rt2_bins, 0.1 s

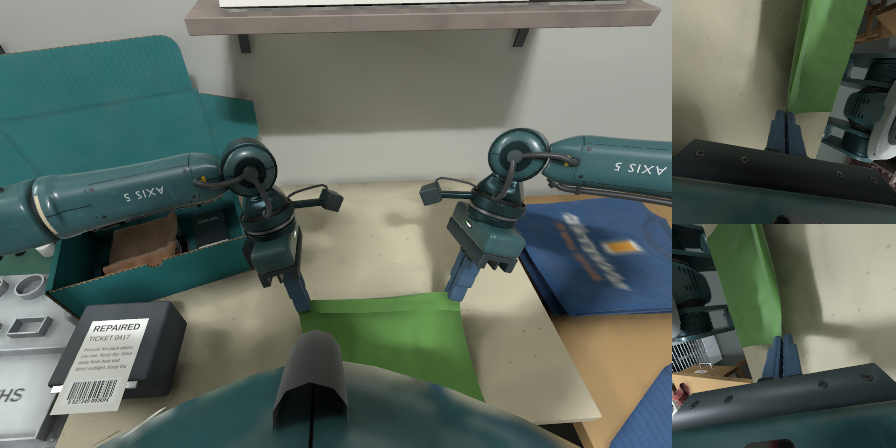R 350 -195 74, -36 24 -90, 93 0 -38, 2. L 347 33 71, -36 -24 -90, -93 -1 37, 2. Base. Head -3 48. Camera 108 -4 500, 67 -4 -74, -5 -100 0

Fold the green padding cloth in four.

0 134 128 127 128 123 128 250 134 128 128 128 125 128 253 128 128 128 128 128
